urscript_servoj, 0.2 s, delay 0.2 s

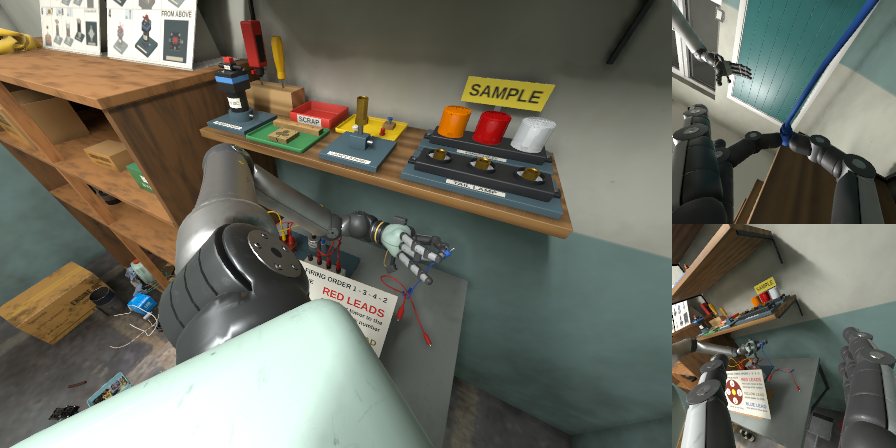R joints -16 51 51 142 -53 29 -165, 408 -221 576, 51 86 -7, 80 -50 -34, 126, tips 0 -75 145, 23 74 147, 0 74 147, -23 74 147. L joints 39 85 -83 110 39 52 6, 460 251 407, 35 -91 21, 91 28 -32, 6, tips 0 14 130, 23 -89 140, 0 -9 131, -23 -78 145. Torso joints 938. Base. Head 61 43. Camera 93 73 811, 35 64 -68, 88 -48 0
servoj([-0.2727, 0.8897, 0.8976, 2.4788, -0.9316, 0.5108, -2.8851]) # right
rq_move(0) # right
set_thumb([0.000, -0.075, 0.145]) # right
set_index([0.023, 0.074, 0.147]) # right
set_middle([0.000, 0.074, 0.147]) # right
set_ring([-0.023, 0.074, 0.147]) # right
servoj([0.6774, 1.4844, -1.4544, 1.9210, 0.6783, 0.9072, 0.1001]) # left
rq_move(243) # left
set_thumb([0.000, 0.014, 0.130]) # left
set_index([0.023, -0.089, 0.140]) # left
set_middle([0.000, -0.009, 0.131]) # left
set_ring([-0.023, -0.078, 0.145]) # left
set_torso([0.938])
set_base([0.000, 0.000, 0.0000])
set_head([1.0672, 0.7516])

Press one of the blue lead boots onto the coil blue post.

servoj([-0.2733, 0.8892, 0.8971, 2.4788, -0.9317, 0.5104, -2.8862]) # right
servoj([0.7591, 1.4516, -1.5460, 1.9656, 0.8753, 0.9869, 0.1888]) # left
rq_move(255) # left
set_thumb([0.000, -0.004, 0.116]) # left
set_index([0.023, -0.089, 0.141]) # left
set_middle([0.000, 0.017, 0.113]) # left
set_ring([-0.023, -0.077, 0.145]) # left
set_base([0.000, 0.000, 0.0001])
set_head([1.0649, 0.7514])
